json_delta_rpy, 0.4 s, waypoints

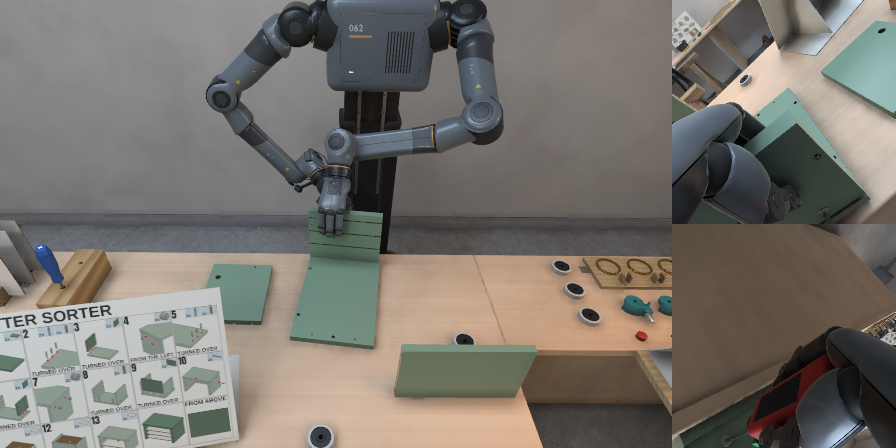R 253 -126 41, 100 -4 -2, 3 87 -49, 36, tips 17 21 123, 26 72 125, 6 75 124, -14 68 121. L 409 -133 118, 1 -1 -100, -99 14 -1, 9, tips 16 -36 123, 25 -61 124, 6 -61 124, -14 -61 121. Base. Camera 1287 -110 830, -78 0 -62, -1 100 1

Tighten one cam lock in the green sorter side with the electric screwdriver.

{"right": {"position": {"x": 17.0, "y": -2.2, "z": 0.1}, "rotation": {"roll": 0.1, "pitch": -0.1, "yaw": -0.1}, "grip": 0.22, "thumb": {"thumb_x": 6.5, "thumb_y": 45.3, "thumb_z": -20.0}, "index": {"index_x": -2.9, "index_y": -31.2, "index_z": -11.2}, "middle": {"middle_x": 0.0, "middle_y": -17.8, "middle_z": -6.7}, "ring": {"ring_x": 0.0, "ring_y": -6.6, "ring_z": -1.7}}, "left": {"position": {"x": -1.4, "y": 1.7, "z": -13.0}, "rotation": {"roll": 0.2, "pitch": 0.8, "yaw": 0.1}, "grip": 0.00, "thumb": {"thumb_x": 8.1, "thumb_y": -44.2, "thumb_z": -26.7}, "index": {"index_x": -2.1, "index_y": 25.9, "index_z": -12.6}, "middle": {"middle_x": 0.0, "middle_y": 13.7, "middle_z": -6.5}, "ring": {"ring_x": 1.0, "ring_y": 7.5, "ring_z": -2.3}}, "base": {"forward": 0.1, "left": 0.0, "turn_left": 0.0}}
